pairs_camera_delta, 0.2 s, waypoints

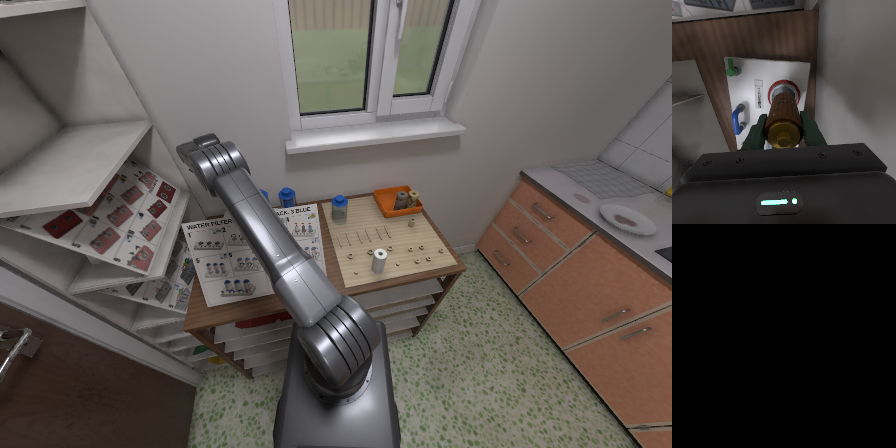R -437 -114 964, 0 69 72, -23 -70 67, 45. Base. Camera 777, 0 -69 -72

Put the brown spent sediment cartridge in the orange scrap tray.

position x=+1 y=-3 z=-3 grip=-10 | base forward=+0 left=+0 turn_left=+0.0
